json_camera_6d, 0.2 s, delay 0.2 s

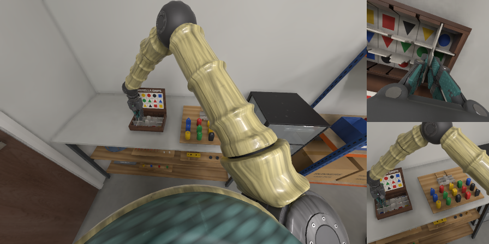R -316 -41 890, 0 70 72, -100 -5 5, 13. Base. Head -24 46. Camera 661, 0 -70 -72
{"arm": {"position": [-0.316, -0.041, 0.890], "rotation": [-0.072, 0.714, -0.697, -0.997, -0.051, 0.051], "gripper": 0.013}, "base": [0.000, 0.000, 0.000], "head": [-0.418, 0.799]}

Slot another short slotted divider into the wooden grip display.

{"arm": {"position": [-0.307, -0.063, 0.867], "rotation": [-0.107, 0.712, -0.694, -0.994, -0.076, 0.075], "gripper": 0.013}, "base": [0.000, 0.000, 0.000], "head": [-0.418, 0.799]}
